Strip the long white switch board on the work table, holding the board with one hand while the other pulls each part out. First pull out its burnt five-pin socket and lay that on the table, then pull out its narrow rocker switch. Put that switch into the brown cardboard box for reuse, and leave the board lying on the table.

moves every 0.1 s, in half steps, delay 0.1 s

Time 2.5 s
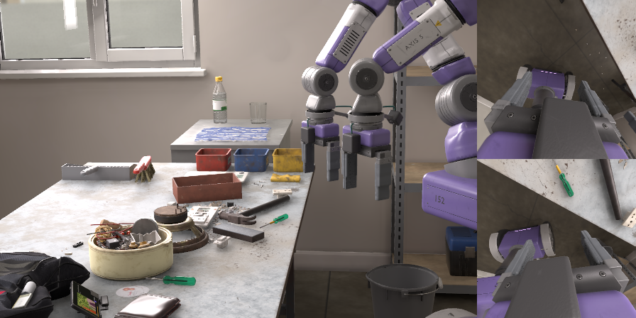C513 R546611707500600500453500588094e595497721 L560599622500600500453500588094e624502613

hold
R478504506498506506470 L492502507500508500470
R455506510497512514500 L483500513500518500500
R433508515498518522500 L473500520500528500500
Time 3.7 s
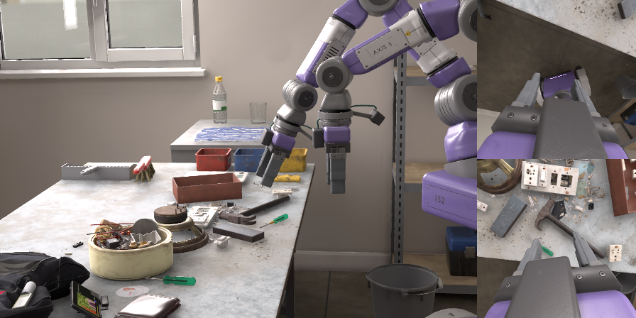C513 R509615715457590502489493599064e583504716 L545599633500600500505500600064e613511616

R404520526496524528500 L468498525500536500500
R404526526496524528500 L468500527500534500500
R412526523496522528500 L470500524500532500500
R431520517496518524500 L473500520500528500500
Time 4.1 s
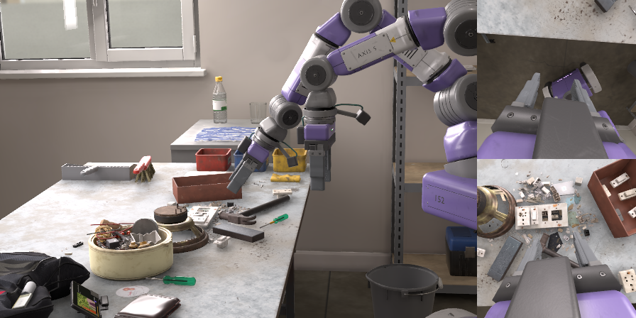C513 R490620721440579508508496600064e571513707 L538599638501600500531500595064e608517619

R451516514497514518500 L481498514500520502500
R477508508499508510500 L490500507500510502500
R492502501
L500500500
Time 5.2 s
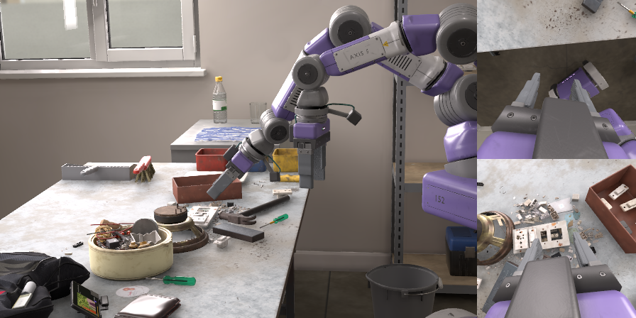C513 R479624723432572512517499599064e563522701 L535598641500600500542500591064e605521621

R458542507
R470536504
R484524503
R492514503
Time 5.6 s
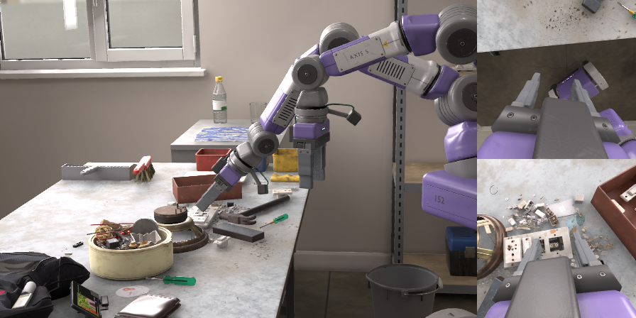C513 R472632724432573512517500599064e558532703 L535599641500600500542500591064e605521621

R494512500
hold
hold
hold
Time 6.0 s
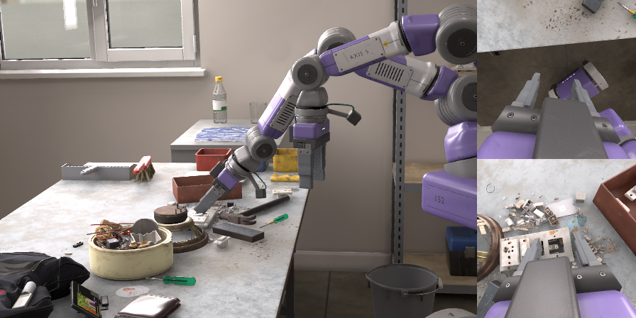C513 R471634725432573512517500599064e557534703 L535599641500600500542500591064e605521621

hold
R500500500500500500476
hold
hold
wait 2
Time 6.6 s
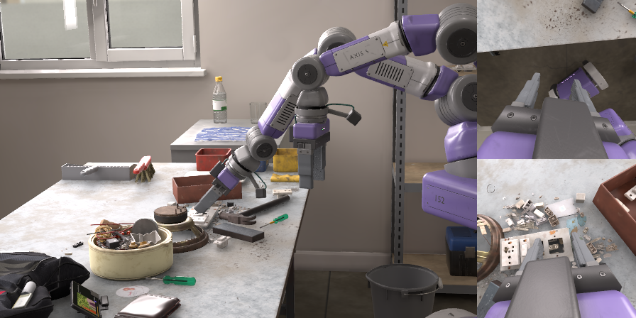C513 R471634725432573512517500599055e557534703 L535599641500600500542500591064e605521621

hold
hold
hold
R502484500
R502468502
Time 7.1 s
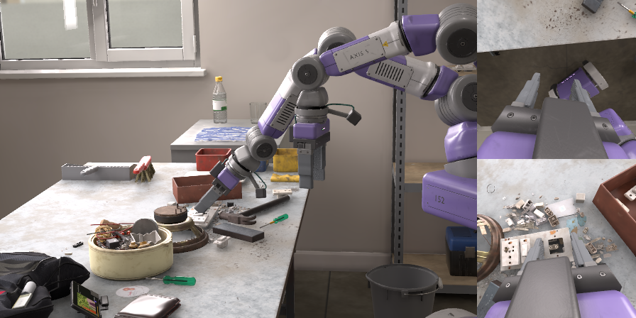C513 R471634725432573512517499599055e557534703 L535599641500600500542500591064e605521621

R504452500
R510446495500498500500
R513448483502492502500
R518460471504484506500 L498502502500502500500
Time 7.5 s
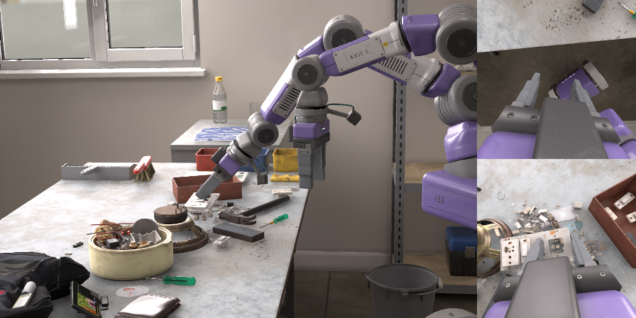C513 R472624724432572511515499599055e561527704 L535599641500600500542500591064e605521621

R523472458507476510500 L489508511500508504500
R526480450507472510500 L477514520501516508500
R530484444507470511500 L468520531499522514500
R532486441509468511500 L461524537499528516500
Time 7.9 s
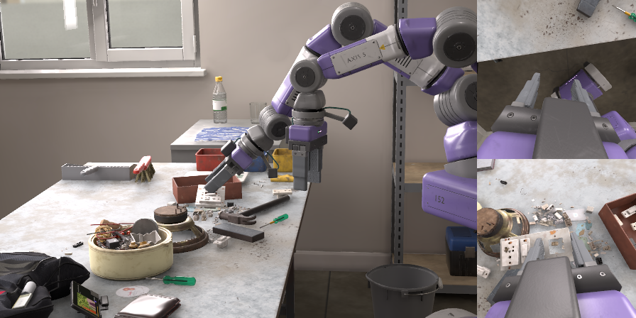C513 R478618715426567502498495600055e565520702 L532601644496600500549502587064e604523622

R532486441509468511500 L459526539499530518500
R530488442509468509500 L457526539499530518500
R531488439507468510500e511486485 L457526539499530518500
R531486439507468511500e511488485 L457526541499530518500
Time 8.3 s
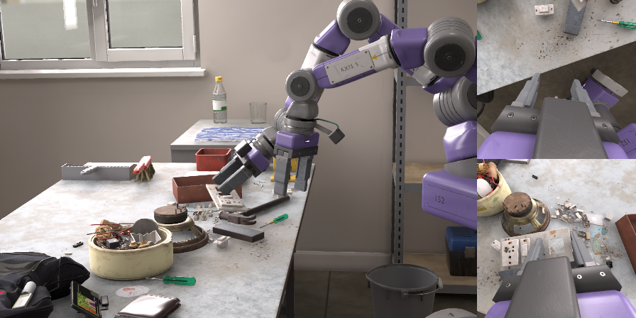C513 R484615702422562488475487596055e568516700 L523606652483599502566510574064e601528626

R532486441507468511500 L457526539501530518500
R532488443507470510500 L459524539501528518500
R526490452507476508500 L466520533499522516500
R519492464505482508500 L476514524499516512500
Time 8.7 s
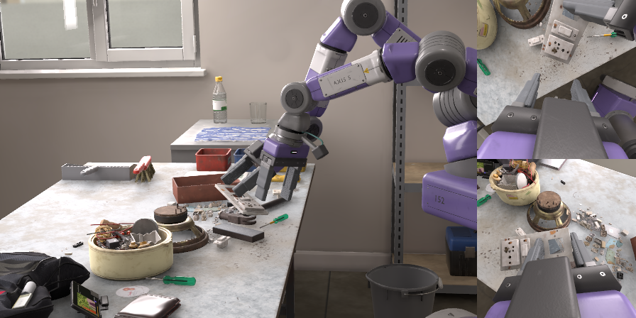C513 R491612690422557474455479587055e571513697 L514612660472596506579519559064e598535629

R511496481502490504500 L487508513500510506500
hold
hold
hold
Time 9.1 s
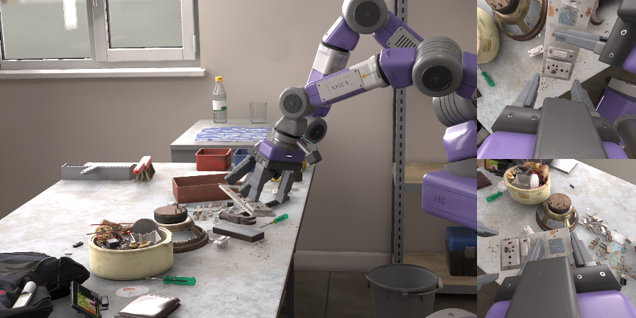C513 R493612686422555470451476584055e571512696 L511613663468595508581522554064e597538630

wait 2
L494510504
L489520509
L487528511
L487526509
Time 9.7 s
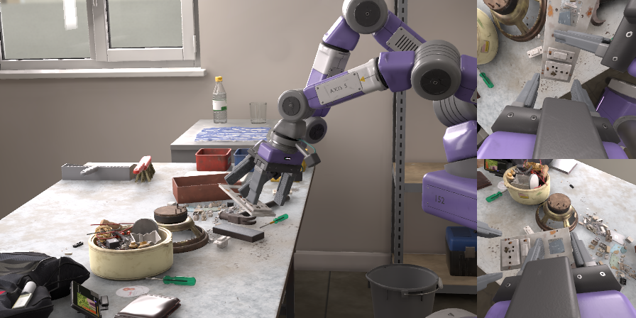C513 R493612686422555470451476584055e571512696 L510615664469595508581522554064e596540632

L490518505
L494512502
hold
hold
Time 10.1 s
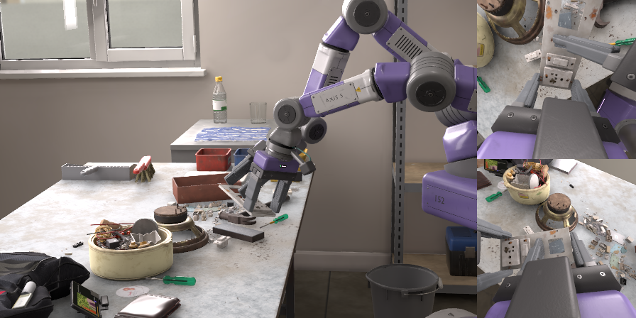C513 R493612686422555470451476584055e571512696 L508619665469595508581522554064e595546634

hold
L500500500500500500472
hold
hold
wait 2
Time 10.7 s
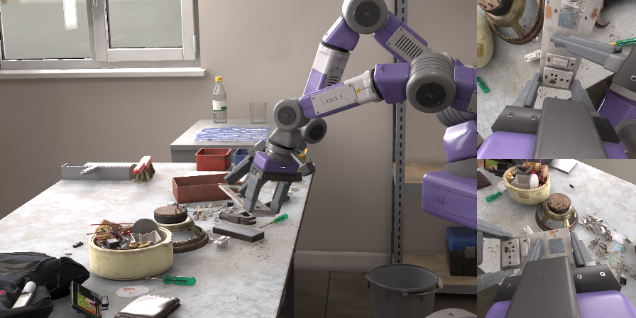C513 R493612686422555470451476584055e571512696 L508620665469595508581522554061e594546634

hold
hold
hold
L500498500502502502500
L500496500506502504500
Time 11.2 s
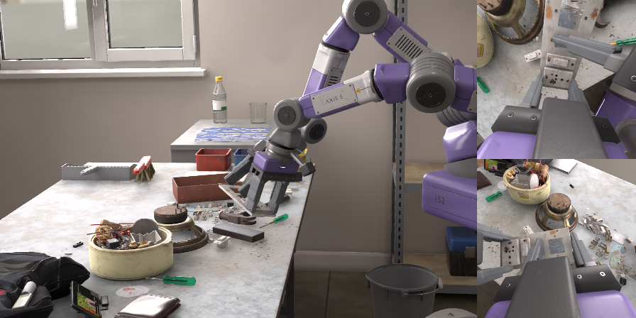C513 R493612686422555470451476584055e571512696 L508620665469595508581522554050e594546634

L502494500510504505500
L502494500513504507500
L502494500510504505500
hold
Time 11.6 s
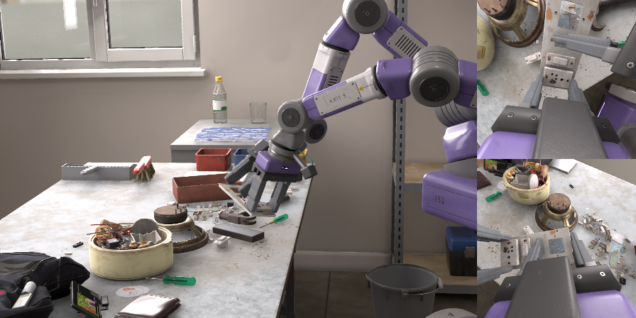C513 R493612686422555470451476584055e571512696 L508619665465592515581522554050e595543630

hold
hold
L502496498494498498500
L502490498490496495500
L506478500489498493500
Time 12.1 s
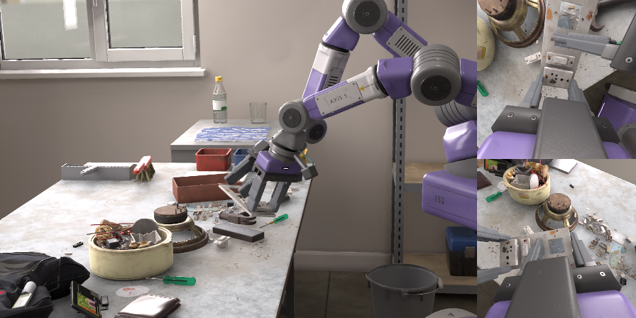C513 R493612686422555470451476584055e571512696 L509618664465593515582522554050e595542629

L508468497494498494500
R500498500 L507470481498490494500
L503480466502482494500
L500496452505474492500
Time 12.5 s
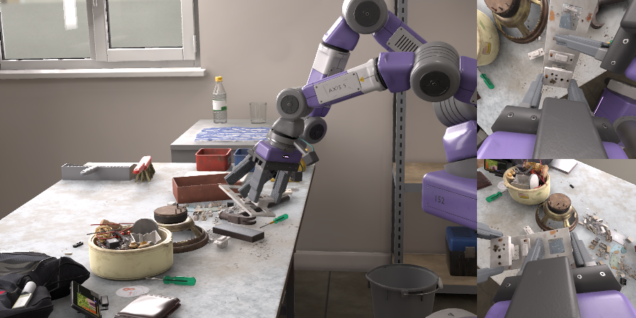C513 R493612686422555470451476584055e571512696 L510613663469595509580521556050e596540631

L500506444507470489500
L499516440507468489500
L501522440507466489500
L501530442507466487500
